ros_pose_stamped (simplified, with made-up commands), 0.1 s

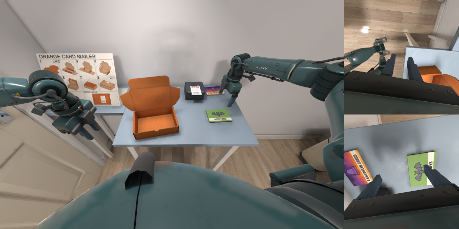R 545 -416 82, 0 -2 -100, -100 7 0, 107. L 398 235 142, -1 0 -100, 94 -34 -1, 30. Base. Head -11 49. Camera 106 -15 516, 65 -13 -75, -20 -98 0
right_pose: {position: {x: 0.5449, y: -0.4160, z: 0.0815}, orientation: {x: 0.681, y: -0.733, z: 0.009, w: 0.008}}
right_gripper: {position: 0.1074}
left_pose: {position: {x: 0.3982, y: 0.2348, z: 0.1421}, orientation: {x: -0.818, y: -0.576, z: 0.004, w: 0.005}}
left_gripper: {position: 0.0301}
base: {forward: 0.0000, left: 0.0000, turn_left: 0.000}
head: {pan: -0.199, tilt: 0.849}

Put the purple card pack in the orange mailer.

right_pose: {position: {x: 0.5449, y: -0.4161, z: 0.0814}, orientation: {x: 0.681, y: -0.733, z: 0.009, w: 0.008}}
left_pose: {position: {x: 0.3982, y: 0.2348, z: 0.1420}, orientation: {x: -0.817, y: -0.576, z: 0.003, w: 0.005}}
base: {forward: 0.0017, left: -0.0004, turn_left: 0.000}
head: {pan: -0.202, tilt: 0.847}
